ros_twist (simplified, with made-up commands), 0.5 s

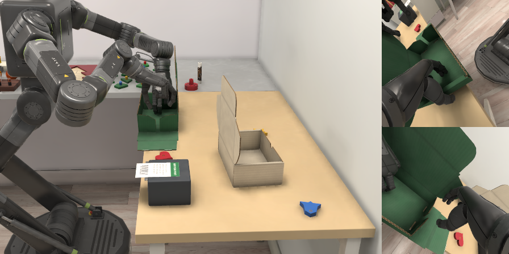R 403 -155 920, 14 1 -99, 98 12 14, 51, tips 15 14 125, 24 80 126, 6 80 125, -10 40 66, -22 39 60. L 395 71 823, 1 19 -98, 5 98 19, 62, tips 15 -7 124, 24 -85 125, 7 -83 125, -10 -41 63, -21 -40 57. Base. Camera 429 -1575 1455, 5 91 -40, 100 -5 1

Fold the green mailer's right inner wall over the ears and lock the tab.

right_twist: {linear: {x: 0.012, y: -0.001, z: 0.000}, angular: {x: 0.00, y: 0.00, z: 0.00}}
right_gripper: {position: 0.052}
right_thumb: {thumb_x: 0.000, thumb_y: 0.000, thumb_z: 0.000}
right_index: {index_x: 0.000, index_y: 0.000, index_z: 0.000}
right_middle: {middle_x: 0.000, middle_y: 0.000, middle_z: 0.000}
right_ring: {ring_x: 0.000, ring_y: 0.000, ring_z: 0.000}
right_little: {little_x: 0.000, little_y: 0.000, little_z: 0.000}
left_twist: {linear: {x: 0.000, y: 0.000, z: 0.000}, angular: {x: 0.00, y: 0.00, z: 0.00}}
left_gripper: {position: 0.061}
left_thumb: {thumb_x: 0.000, thumb_y: 0.000, thumb_z: 0.000}
left_index: {index_x: 0.000, index_y: 0.000, index_z: 0.000}
left_middle: {middle_x: 0.000, middle_y: -0.004, middle_z: 0.000}
left_ring: {ring_x: 0.000, ring_y: 0.000, ring_z: 0.003}
left_little: {little_x: 0.000, little_y: 0.000, little_z: 0.000}
cmd_vel: {linear: {x: 0.000, y: 0.000}, angular: {z: 0.000}}
